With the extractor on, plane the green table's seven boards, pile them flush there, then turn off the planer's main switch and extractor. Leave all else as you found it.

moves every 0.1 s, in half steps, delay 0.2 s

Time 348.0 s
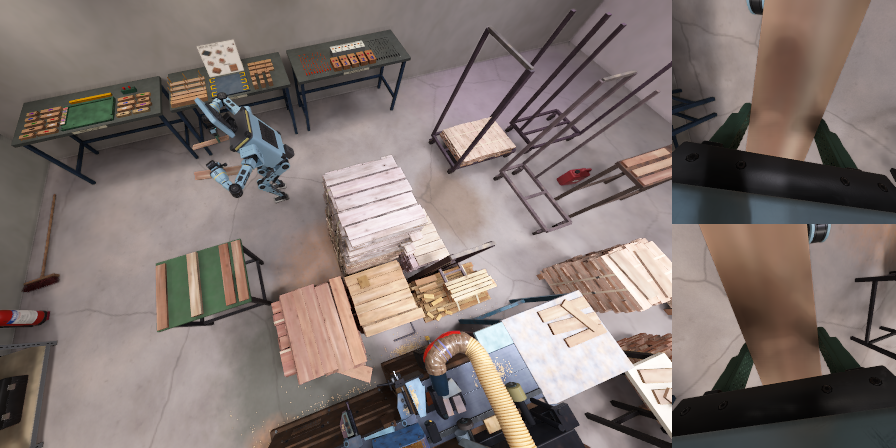C567 R198939659514593467538464415076e207894751 L229938563493593535518536408075e288901491

B516505503
B512504502
B508503502
B505501501
hold
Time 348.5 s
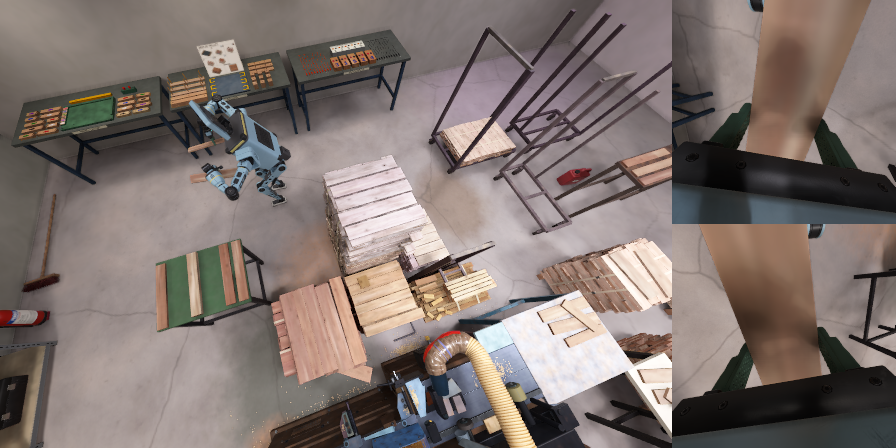C567 R190939653515593467538464415076e199894745 L222938557492593535519536409075e282901486

hold
hold
hold
hold
hold
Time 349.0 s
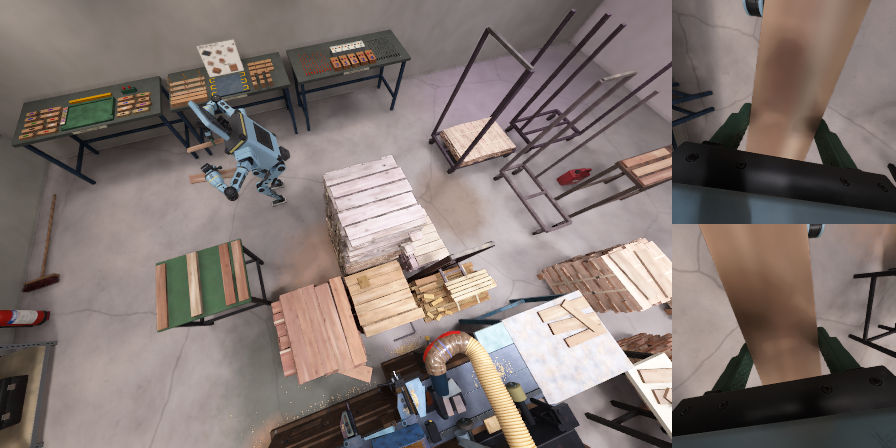C567 R190938653515593467539464415076e199894745 L222938556492593535519536409075e282901486

hold
hold
hold
hold
hold
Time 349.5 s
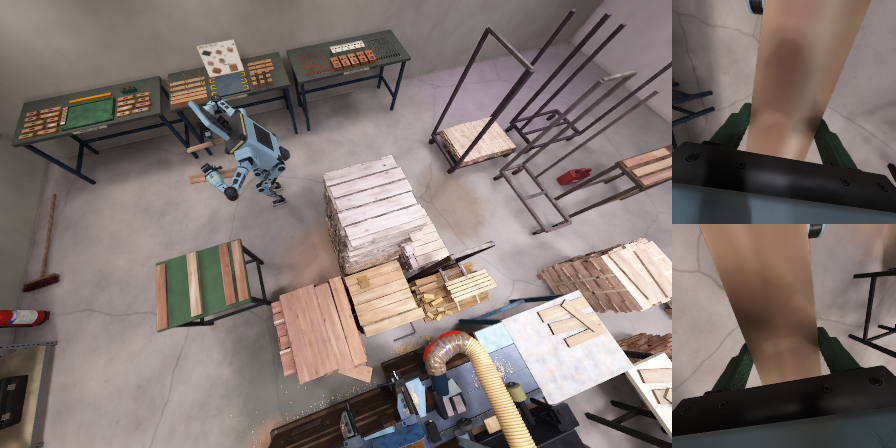C567 R190939652515593467539464415076e199894745 L222938556492593535519536409075e282901486

B503499503
B508498508
B514497513
B518497517
B523496521
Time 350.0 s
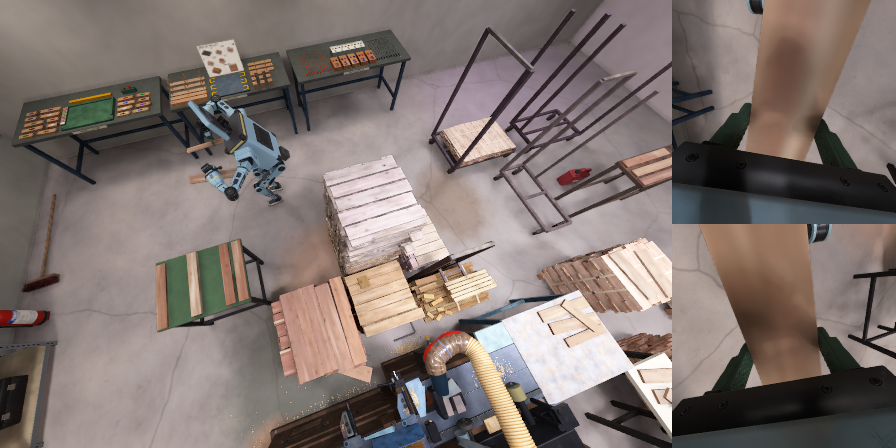C567 R188938651515593467540464416076e193894743 L221938555492593535521536409075e282901485

B528495526
B532494530
B536494534
B540493538
B545492542
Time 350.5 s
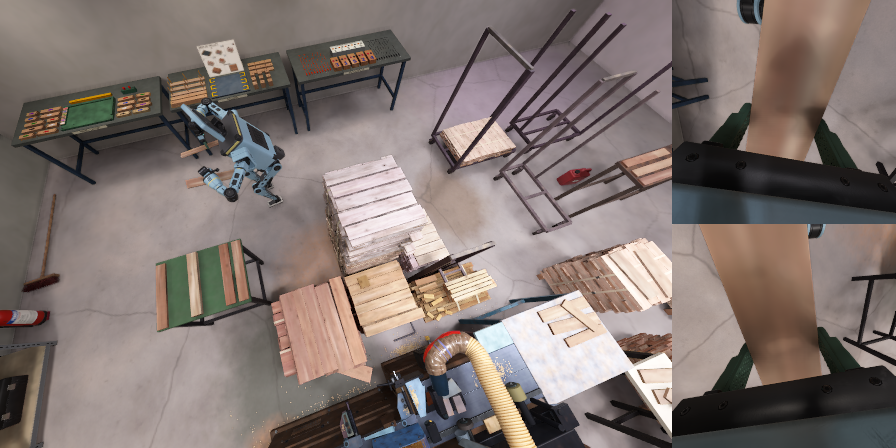C567 R172939638518593469548464420076e167894729 L214938546488593534529536411075e282901482

B548492545
B552492549
B555491552
B559491555
B562490558
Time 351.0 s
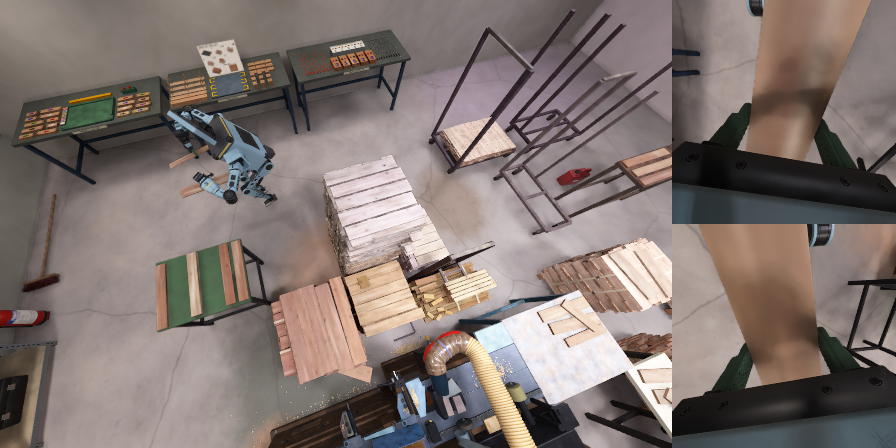C567 R147939612523593472560464429076e126894699 L205938528483593531543536417075e282901476

B564490560
B566490562
B569490564
B571490566
B572490567
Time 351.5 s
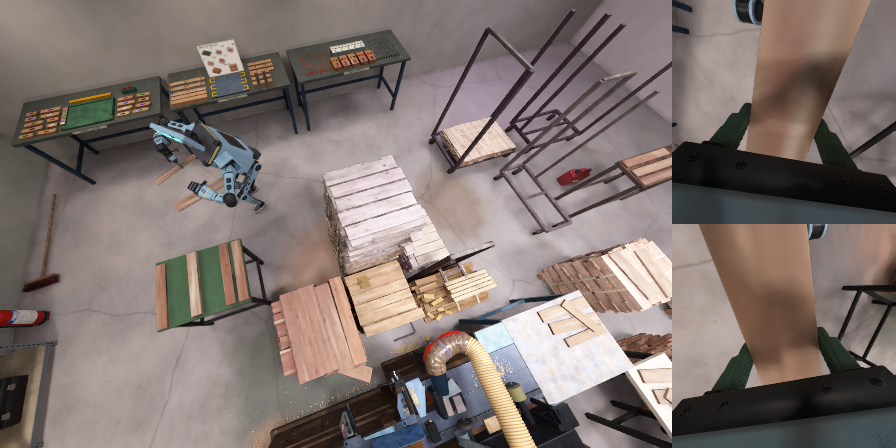C567 R122938571529593478575464444076e081894651 L197938502476593527561536429075e283901468

B573489568
B574489569
B575489570
B574490570
B574490570
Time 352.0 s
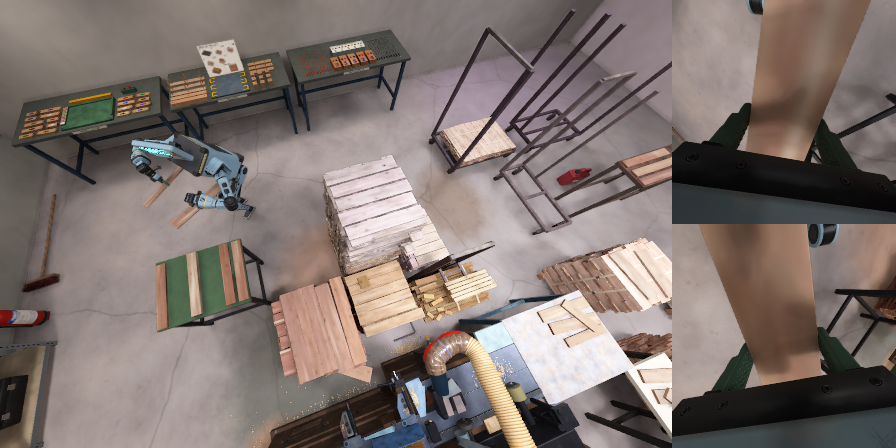C567 R105938518533593486587464465076e045894585 L195938471470593520577536447075e287901460

B574490570
B573489568
B573489568
B572489567
B570490565
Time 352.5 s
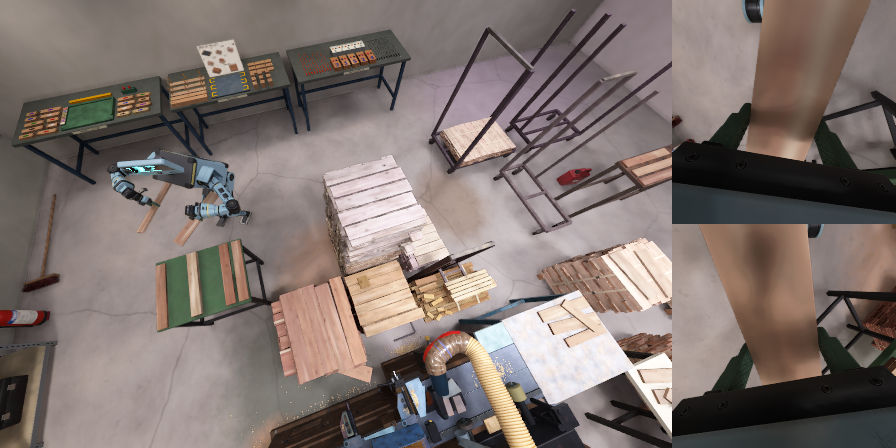C567 R102939463536593496593464489076e027894512 L201938440466593512588536469075e293901454

B567490562
B565490561
B562491558
B559491556
B556491553
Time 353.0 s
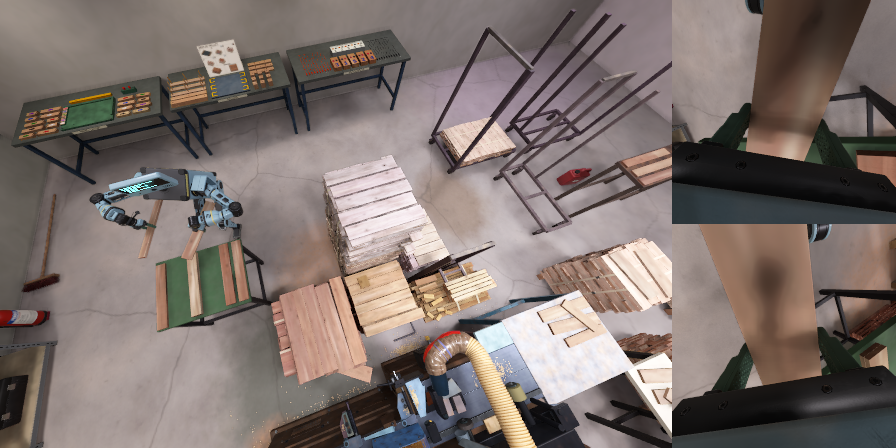C567 R112939413536593504593464511076e028894443 L214938414464593503593536490075e300901449

B553491550
B549492546
B545492543
B541493539
B537494534
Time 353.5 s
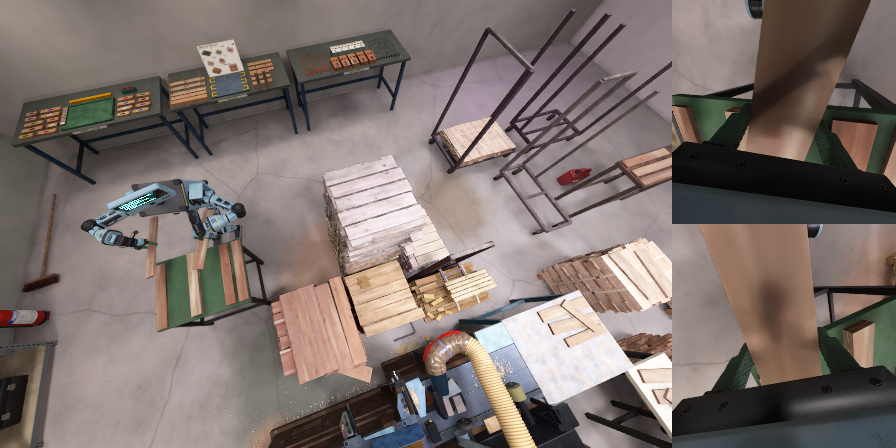C567 R129939376534593511589464528076e039894392 L228938396464593496593536508075e306901447

B533494530
B528495527
B523495523
B519496518
B515497513
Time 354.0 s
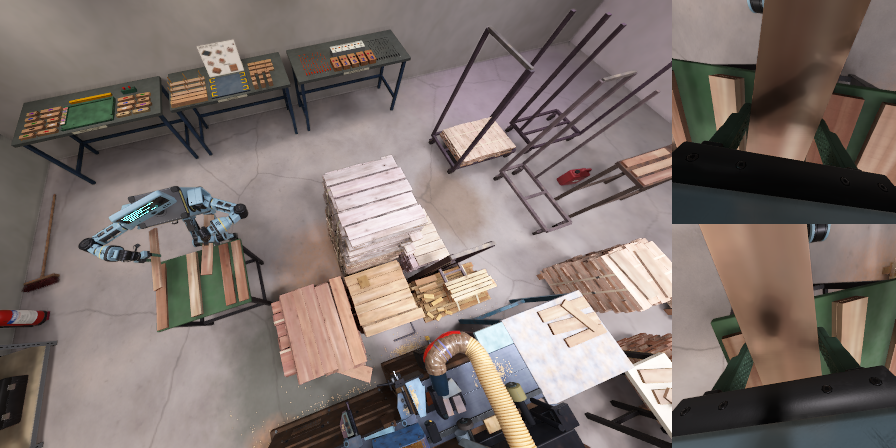C567 R143939354533593515585464538076e051894362 L239938386465593492591536519075e309901447

B509498508
B504499504
hold
hold
hold
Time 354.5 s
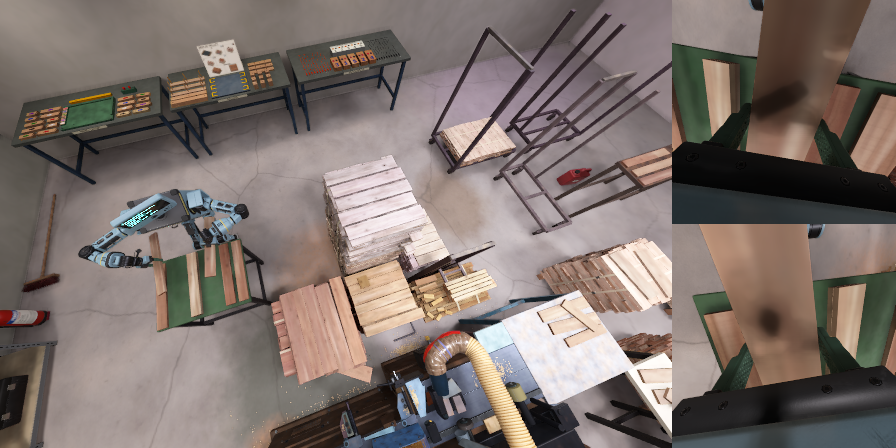C567 R147939348532593516584464542076e054894354 L242938384465593491591536522075e310901446

hold
hold
hold
hold
hold
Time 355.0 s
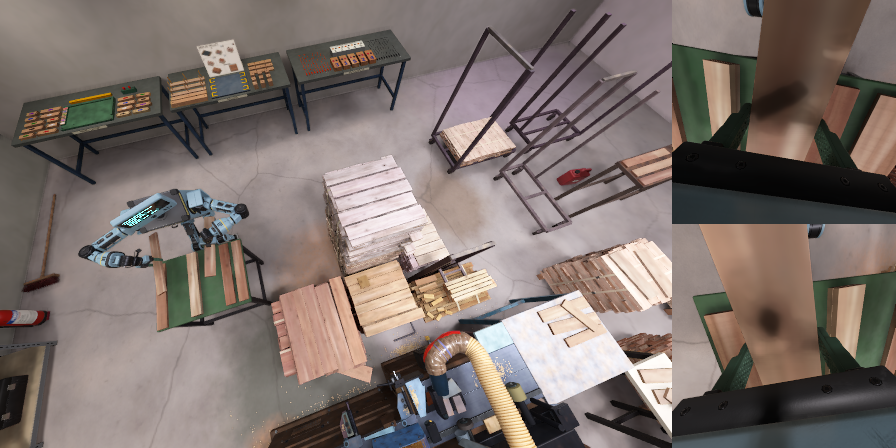C567 R147939348532593516584464542076e054894354 L242938384465593491591536522075e310901446

L489502473501500496500
L478508442502498491500
L470512417505496488500
L466514403505496488500
L463514398504498485500
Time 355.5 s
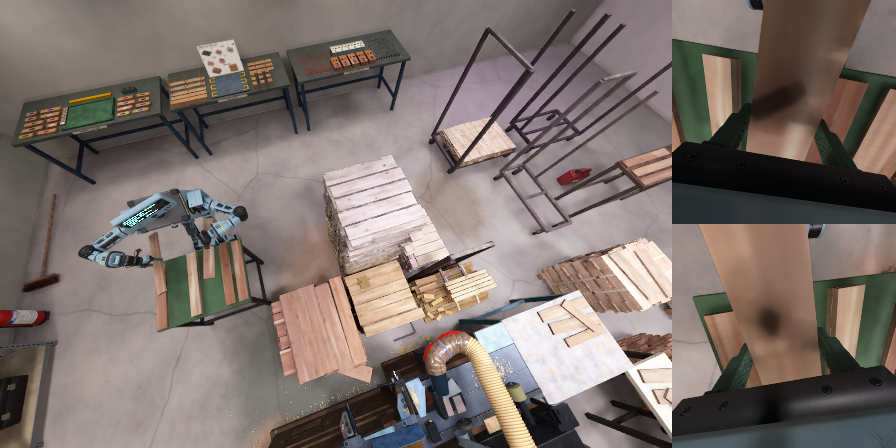C567 R147939348532593516584464542076e054894354 L239940376469595492592532524075e307902432

L463514398504496485500e437490389
L461512397504496485500e432488401
L464512397503496484500e424488407
L463512395502496486500e416486411
L463514398504496485500
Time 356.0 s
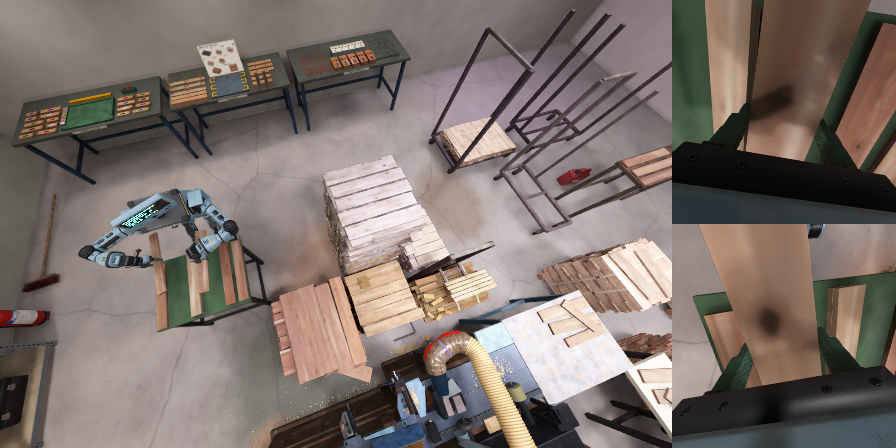C567 R147938348532593516584464542076e054894354 L229944348482598497594518528075e289901403

L463512398504498485500
L465514399502498486500
L470524412500496487500
L476532430501496490500
L487542460
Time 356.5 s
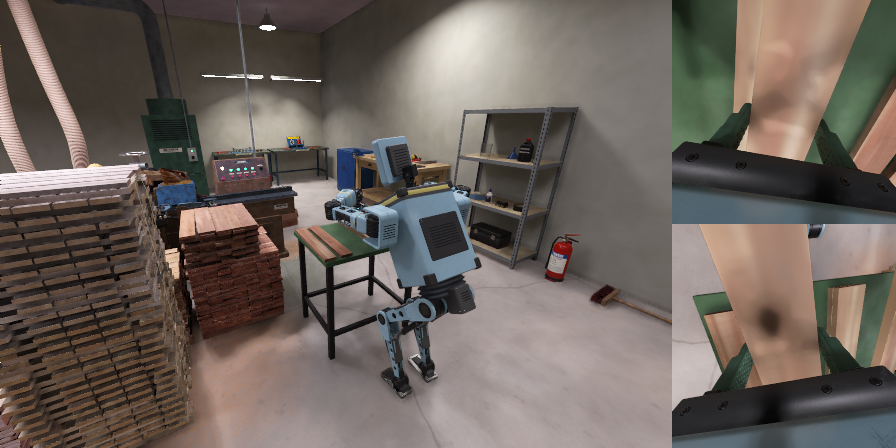C521 R611662688470593480423464447076e704618695 L535672705504600500411504456075e502622637

L502544514
L496530501500500500500
L497508500
hold
hold
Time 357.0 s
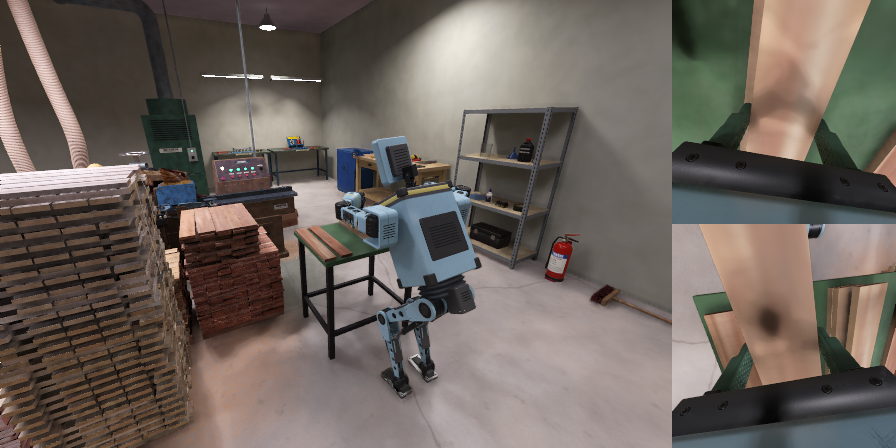C521 R611662688470593480423464447076e704618695 L537682712501600499411500454075e509626640

hold
hold
hold
hold
L512504505
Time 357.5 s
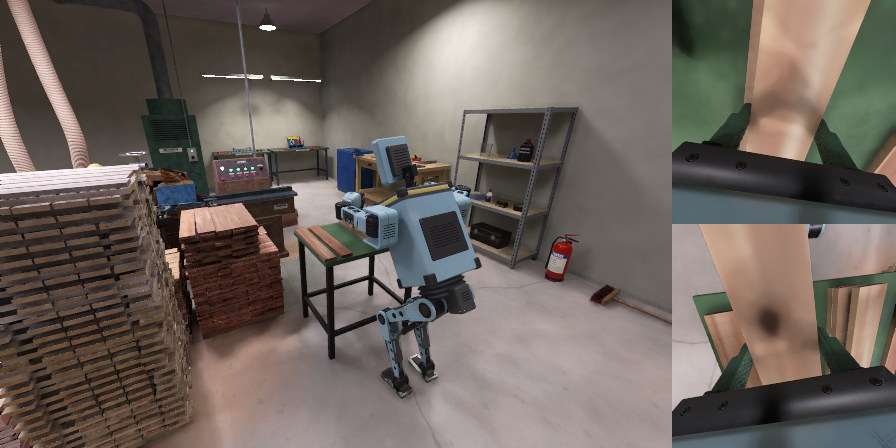C521 R611662688470593480423464447076e704618695 L537682712501600499411500454075e509626641

L524512508
L522518507
L511518503
hold
L500504500500500500514
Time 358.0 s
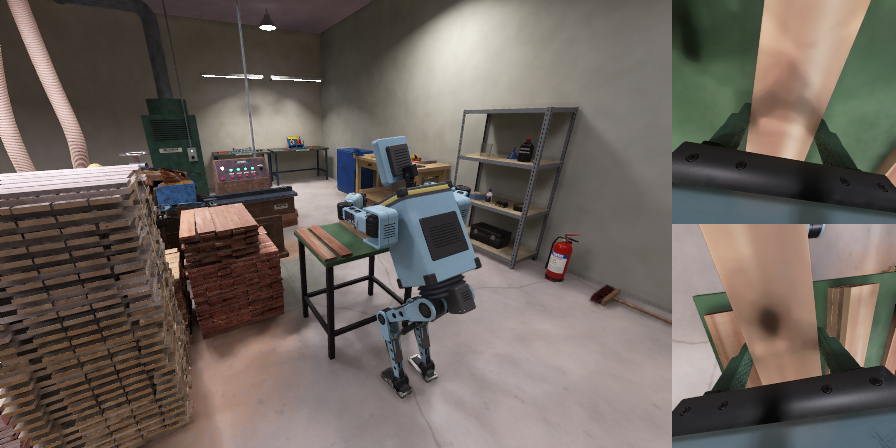C521 R611662688470593480423464447076e704618695 L541685714501600499411500454075e513628642

hold
hold
hold
hold
hold
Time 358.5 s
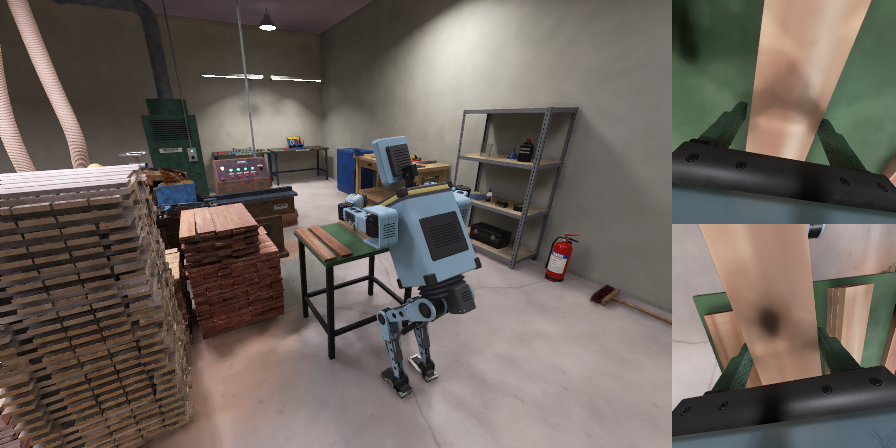C521 R611662688470593480423464447076e704618695 L541686714500600499411500454089e513628642

L500496500
L500474497
R496498501 L498450491
R474500510502502496500 L494442463502500496500
R448504523505502493500 L488448433505500490500
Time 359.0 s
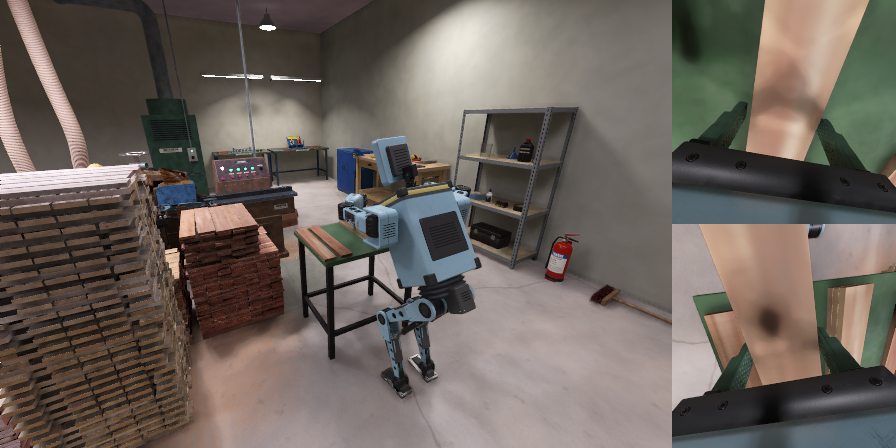C521 R611662688470593480423464447076e703618695 L541682714500600499411500454089e512625642

R422506532506502489500 L482464414508498488500
R409506539508504488500 L481474404506498486500
R404506543509504486500e380484540 L482478401506500486500
R403506541511504488500e384482529 L484478401506500486500
R403506541511504488500e383484519 L484480401506500486500
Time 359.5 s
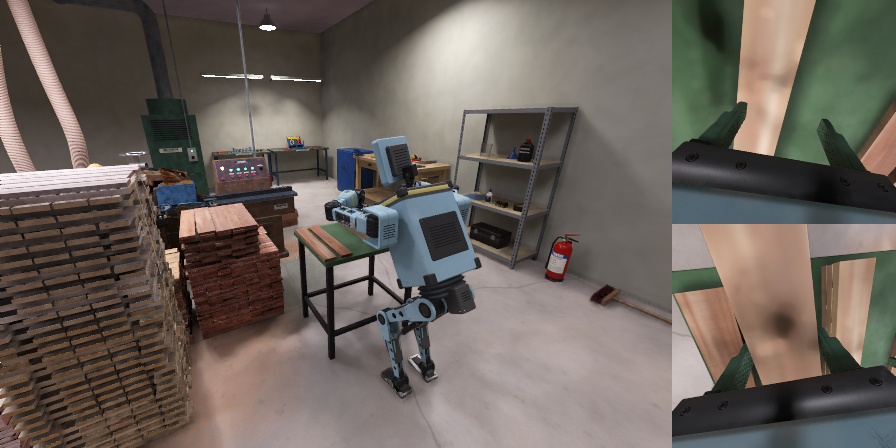C521 R593664696478596485419474448076e679616706 L537671694509599505412511454089e487624625

R403506541509506489500e382484509 L483478403506498486500
R404508543508506488500 L484480401505498485500
R403504544508504488500 L484478401506500486500
R403508541509504486500 L484480401506500486500
R404508540511504488500 L484480401506500486500
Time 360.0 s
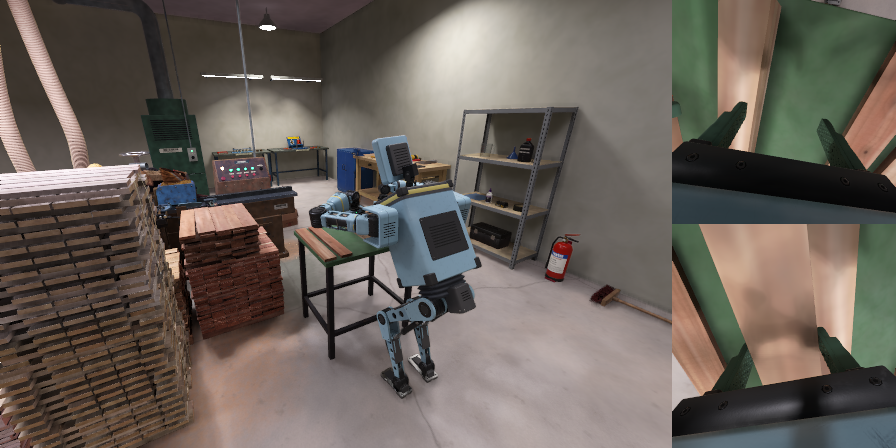C521 R567666707490599493414488450076e646613708 L533665668522597512415525454089e471625600

R419516535509504489500 L483478403505500488500
R439526528506502492500 L484480407505500488500
R466540517 L489484424503500489500
R488544508 L495488446503500492500
R501528504 L499492472
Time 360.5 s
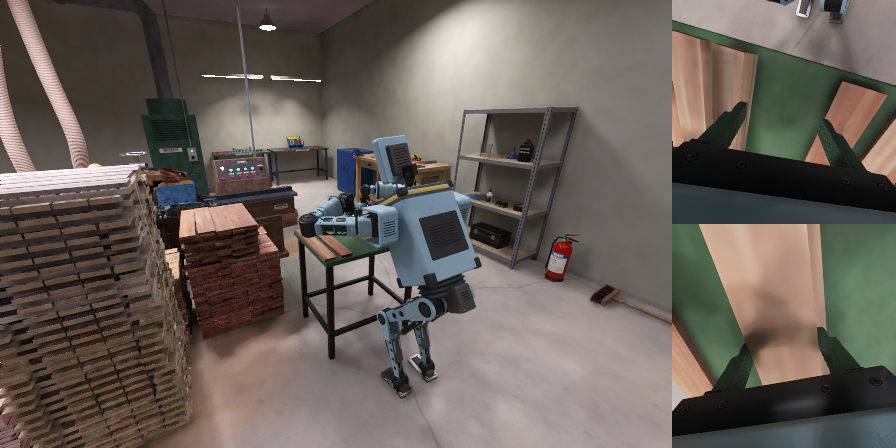C521 R546672716501600499412500452076e621616701 L529659643533593518418538456089e463625572

hold
L499500499
R500498500
hold
hold
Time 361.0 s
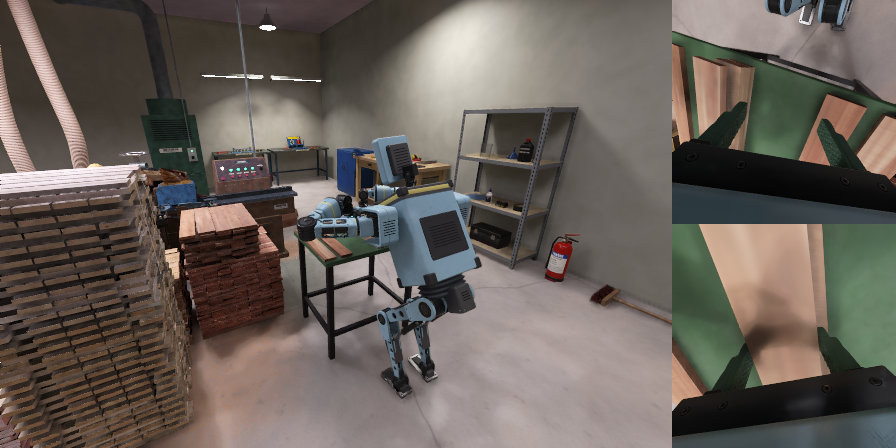C521 R546677716500600499412500452076e621618701 L528658637535592519419540457089e463625567

hold
hold
hold
hold
hold
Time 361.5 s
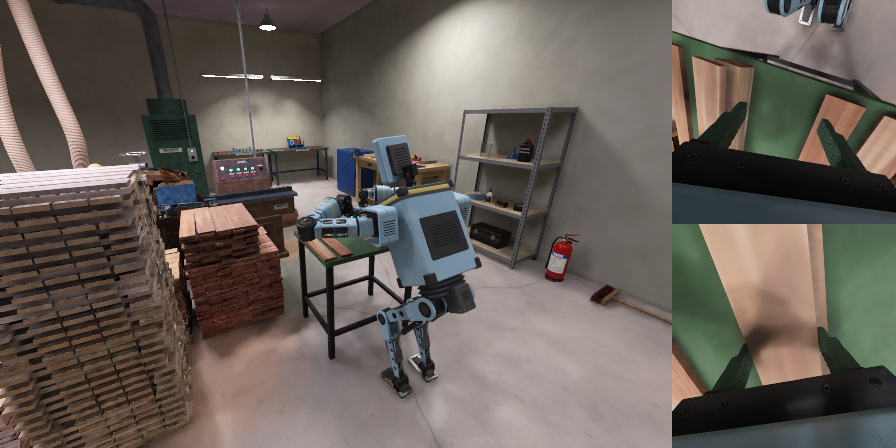C521 R546677716500600499412500452076e621618701 L528658637535592519419540457089e463625567

hold
R486504491e489496494
R474510483e474500489 Le500498500
R475514484e478504487
R488516492
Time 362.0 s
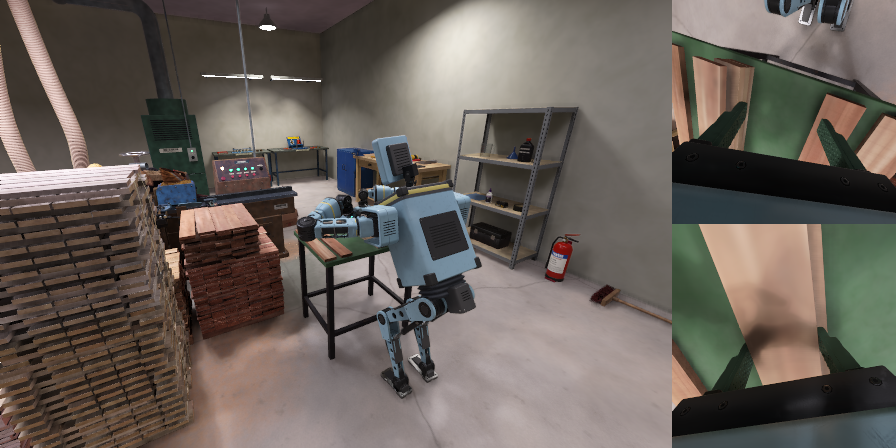C521 R544678715500600499412500452076e618618700 L528658637535592519419540457089e463625567

R497512497
R500506500500500500514
hold
hold
hold
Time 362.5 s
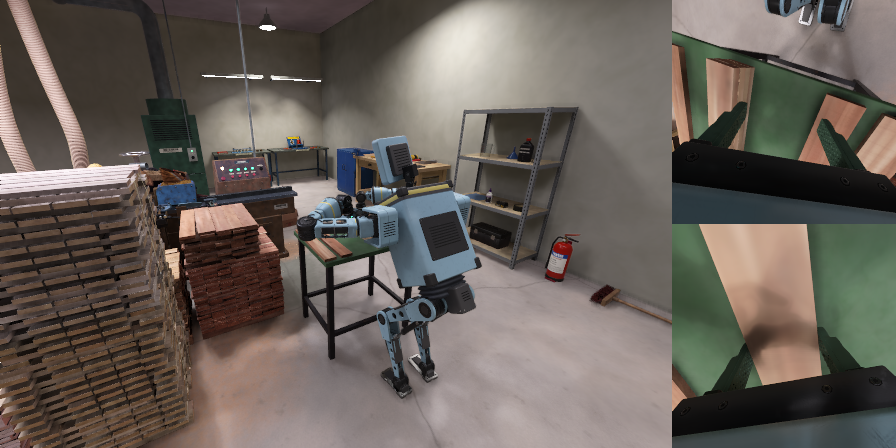C521 R541681714500600500412500452087e616619699 L528658637535592519419540457089e463624567

hold
hold
R500496500
R500478500
R500460500
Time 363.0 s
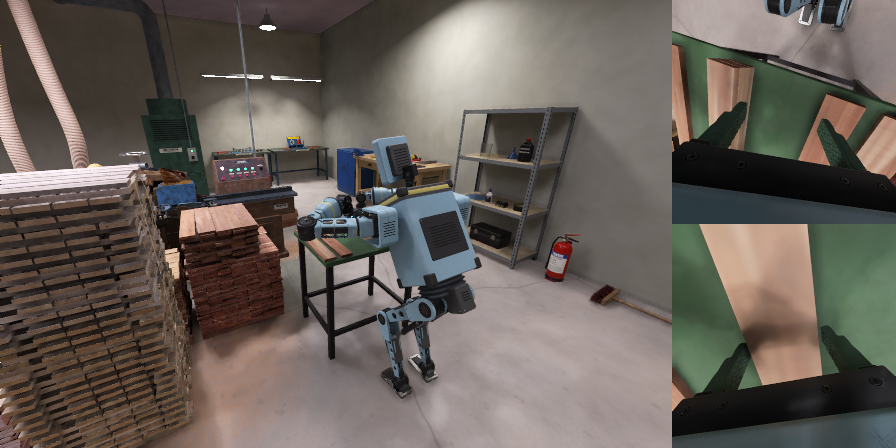C521 R541681714500600499412500452090e616619699 L528658637535592519419540457089e463624567

R500454500
R500458500
R501476501
hold
R500500500
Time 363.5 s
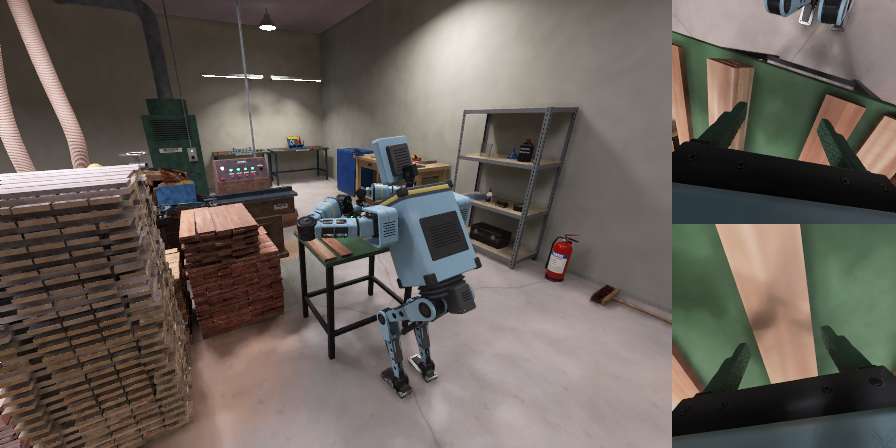C521 R541671714500600499412500452090e617615699 L528658637535592519419540457089e463624567

hold
hold
hold
hold
hold
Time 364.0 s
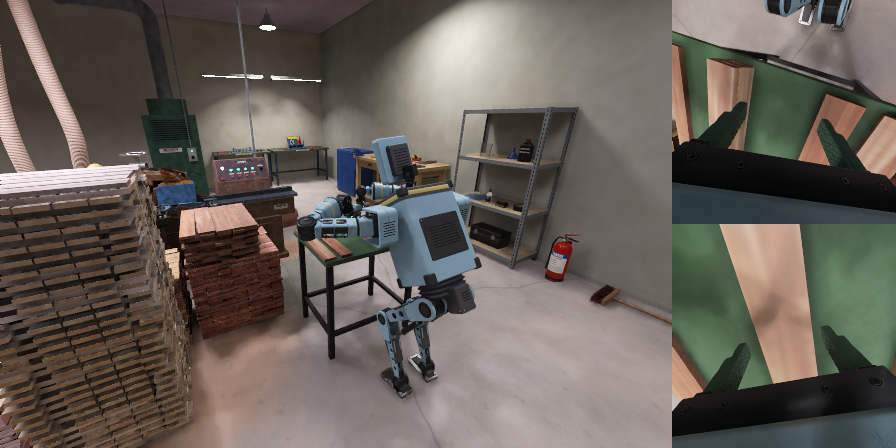C521 R541671714500600499412500452090e617615699 L528658637535592519419540457089e463624567

hold
hold
hold
hold
hold
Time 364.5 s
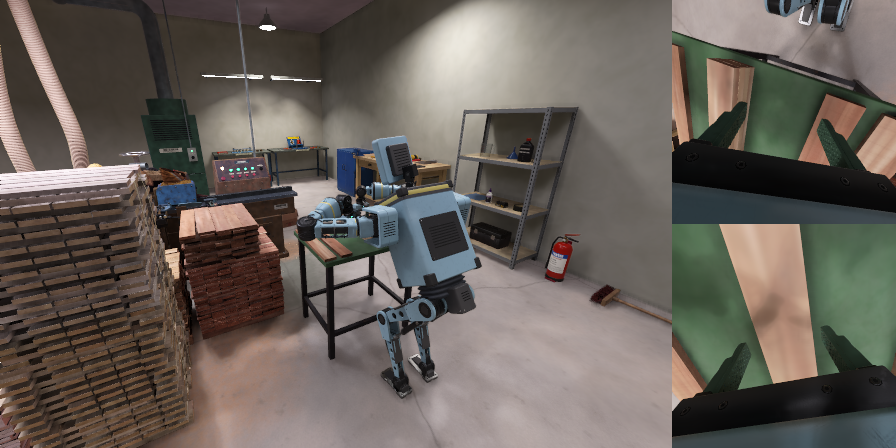C521 R541671714500600499412500452090e617615699 L528658637535592519419540457089e463624567

hold
hold
hold
hold
hold
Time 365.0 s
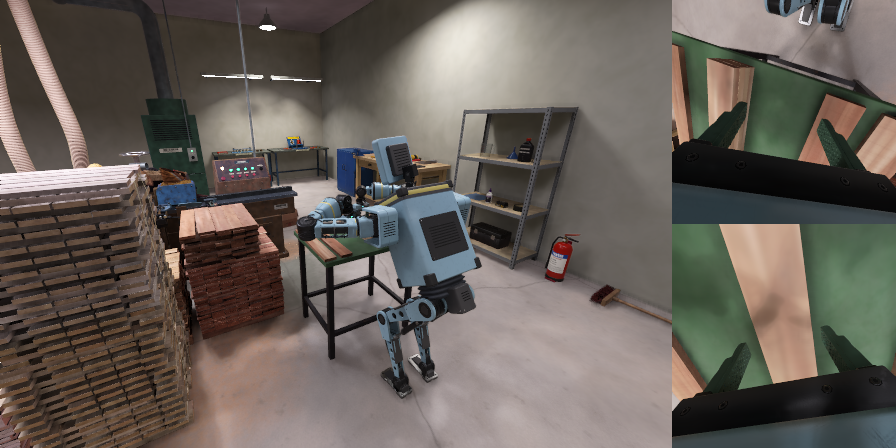C521 R541671714500600499412500452090e617615699 L528658637535592519419540457089e463624567

hold
hold
hold
hold
hold
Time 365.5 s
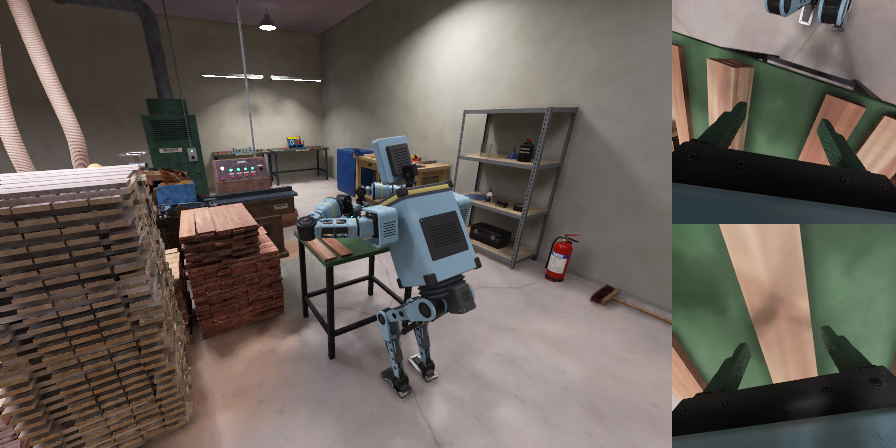C521 R541671714500600499412500452090e617615699 L528658637535592519419540457089e463624567

hold
hold
hold
hold
hold
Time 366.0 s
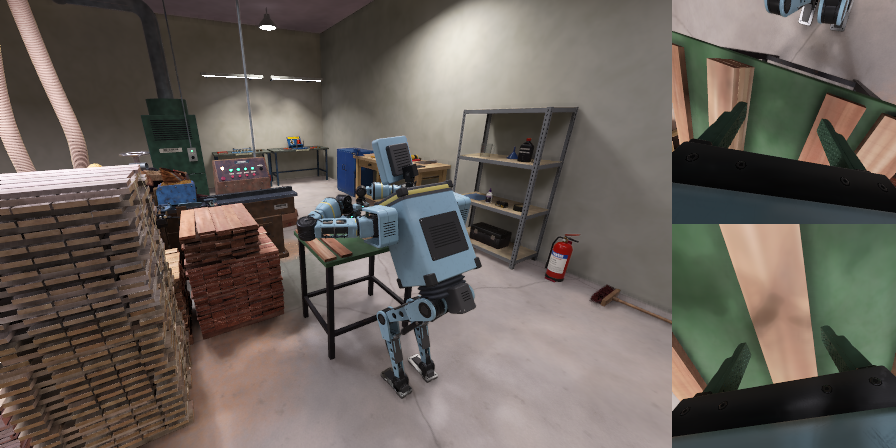C521 R541671714500600499412500452090e617615699 L528658637535592519419540457089e463624567

R520500514504502502506 L483506520503498506505
R545500529510502505500 L462512542505498512500
R568500546515500508500e586486536 L447516561506498519500
R581502551515500508500e597484534 L438520572507496523500
R585500553516500509500 L433520576509496525500
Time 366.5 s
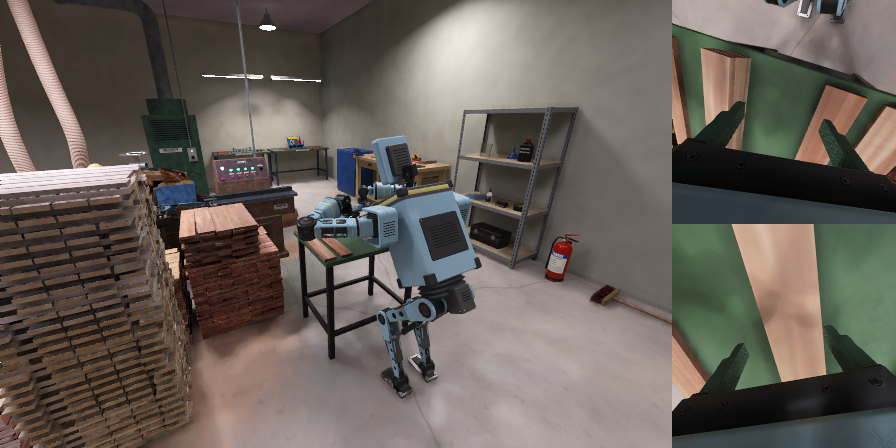C521 R548671718498600504412500453096e627613704 L523660643530593522418536457094e463625570

R585500553516500509500 L431520575509496525500
R586500554518502508500 L429520577509496525500e505500539
R585500556517502507500 L430522578509496525500e506498540
R585498556515500508500 L430520578510496526500
R583498554516500509500e595496496 L432518577510498526500
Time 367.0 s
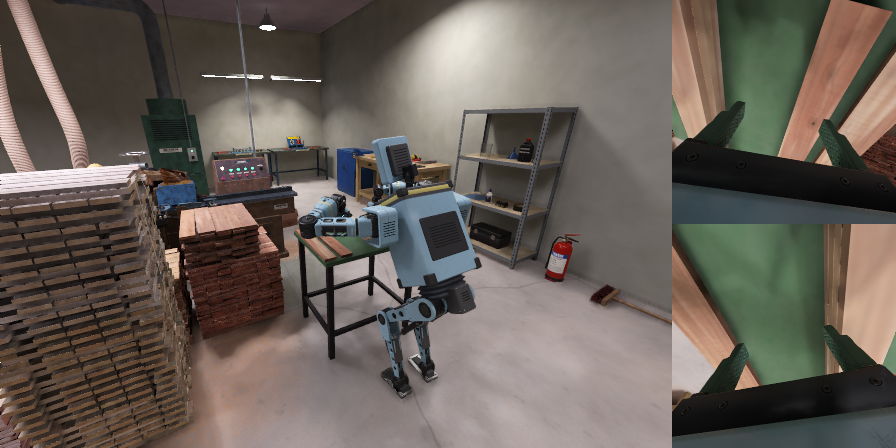C521 R571671732490597520411500454096e655612709 L504666663508595529413520456094e464626581

R585500553516502509500 L432518574510498526500
R579498550515502508500 L435518571509496525500
R566500541514500506500 L446516559507496520500
R545500529510500505500 L461510543506498513500
R523500514504500502500 L479506521504500507500
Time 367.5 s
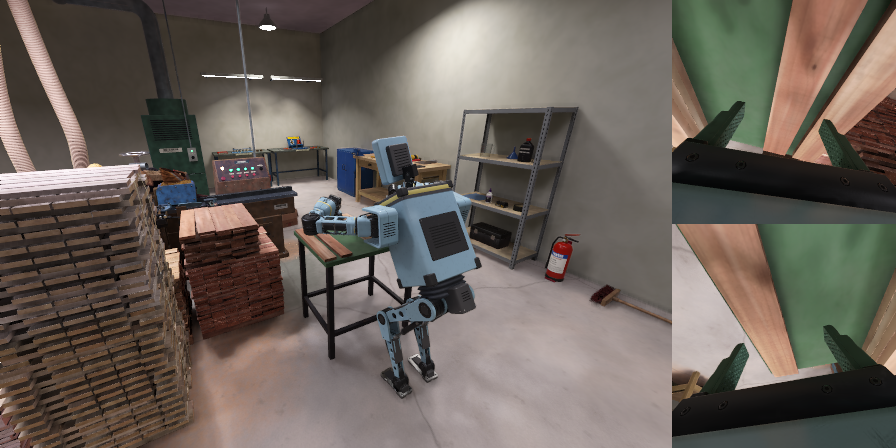C521 R593671746482592535411500454096e678614706 L486671683486592536411504454094e467628592

R507500505 L493502507
hold
R500500500
hold
hold
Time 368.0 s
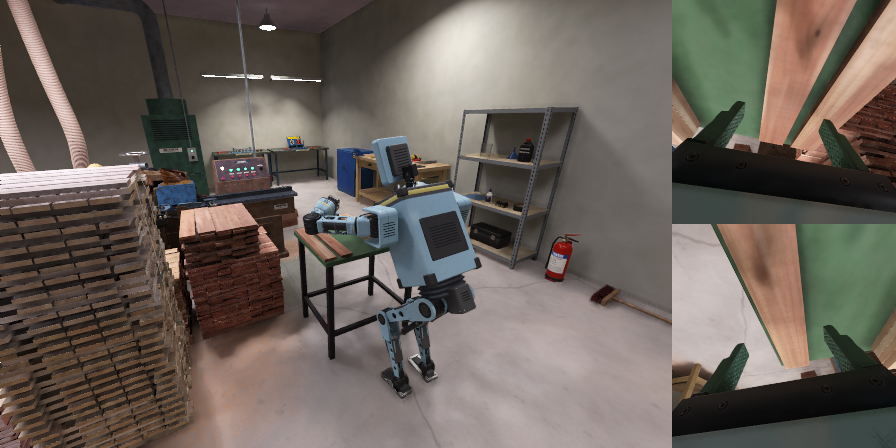C521 R597671749481591537411500454096e681614706 L483672687481591538411501454094e468628594

hold
hold
hold
hold
R500514500490500495500 L501514499490500495500
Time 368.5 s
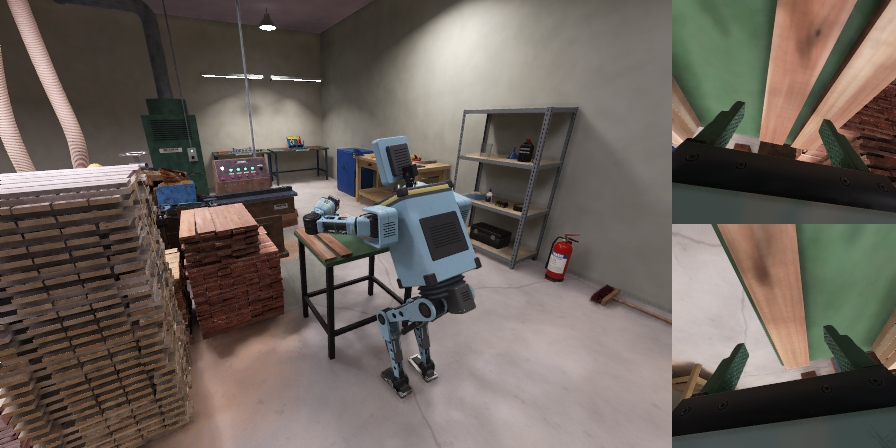C521 R597671749481591537411500454096e681614706 L483672687481591538411501454094e468628593

R500528497481500490500 L503528495481500490500
R502542496474500486500 L502540493472500487500
R503548495468500483500 L502546490467500484500
R503548495466500482500e444514512 L503548489466500482500
R503546495468500483500e444510510 L502546490467502484500
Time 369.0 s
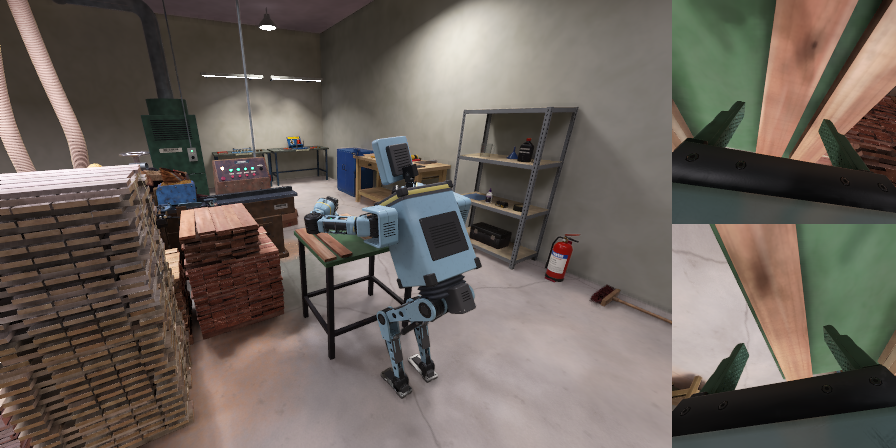C521 R598677748488597523411500454096e674617708 L483678686488597523411500454094e471630600

R503544495475500487500 L502544493475502487500
R500544497485500492500 L503542495485500492500
R500544497493500495500 L502542496
R500540500 L499538499497500500500
R500524500 L500526500
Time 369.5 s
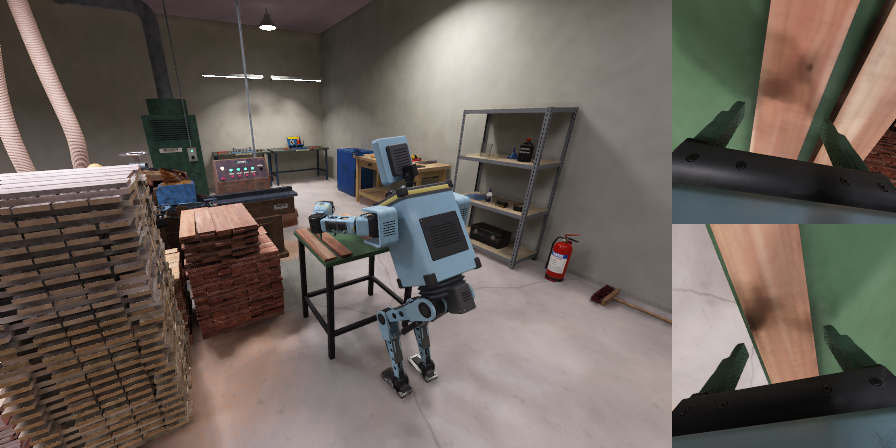C521 R598690747500600501411500454096e663622709 L484690684500600501411500454094e475634607

hold
R500502500
R500502500500500500460 L500500500500500500460
R500502500500500500460 L500500500500500500460
R501502501500500500460 L500500500500500500460
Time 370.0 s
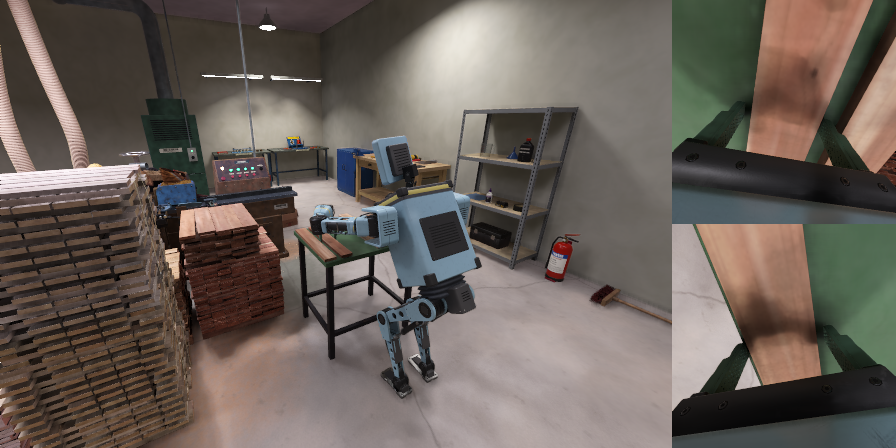C521 R598694747500600501411500454095e663623709 L484695683500600500411500455094e475635607

R501502501500500500460 L500500500501500499460
R501496501500500500490 L500494500501500499490
R501472501500500500490 L500470500500500500490
R500438500500500500490 L501436501501500501490
R499406499 L501404501
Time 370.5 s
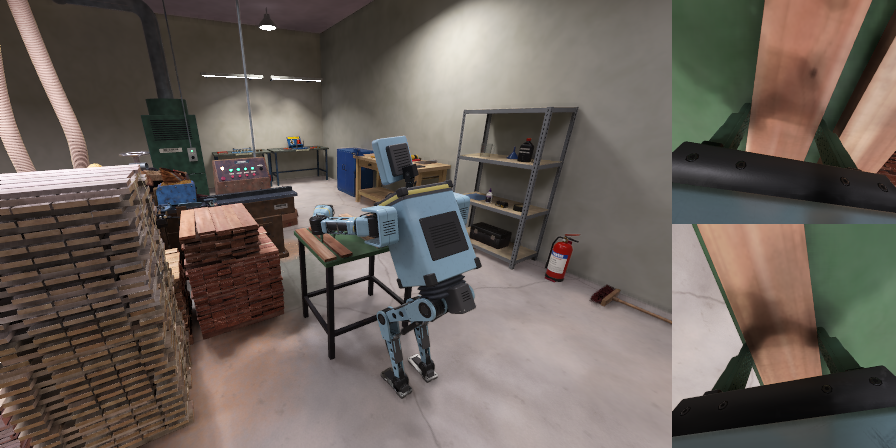C521 R598693747500600500411500454076e664623709 L484694683500600500411500455075e475634607

R500390497e506448497 L500390497500498500500
R502390493500492500500e506444495 L499390487500492500500e497472503
R501402486500484500500e506452495 L501402477500484500500e490452485
R500434476500474500500 L502438460500474500500
R500468467501466499500 L503468449500466500500
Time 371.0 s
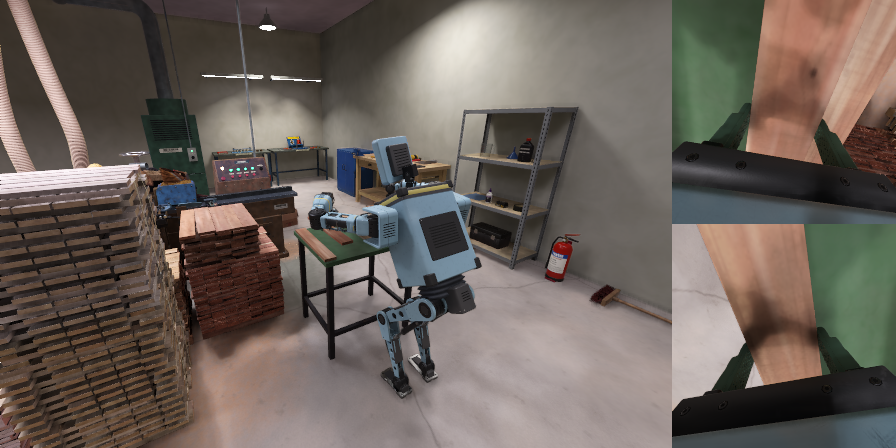C521 R598668746500600500413500450076e666610708 L484668682500600500413500451075e473623606

R501486465500462500500 L502488445500462500500
R501488465500462500500 L502488445499462499500
R502488463500464500500 L503488444499464499500
R501488465500464500500 L505488445500464500500
R501490465499462499500 L505490445500462500500
